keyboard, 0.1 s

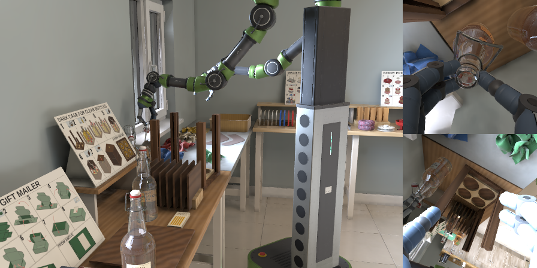R 2 261 2309, -29 82 -49, 89 42 16, 69, tips 0 -44 145, 12 43 146, -12 43 146. L -294 374 2024, 6 100 6, -78 8 -61, 17, tips 0 16 145, 12 -19 147, -12 -17 146. Base. Camera 1414, 0 21 98, 100 1 0

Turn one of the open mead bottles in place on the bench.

L> f1 q3 x15
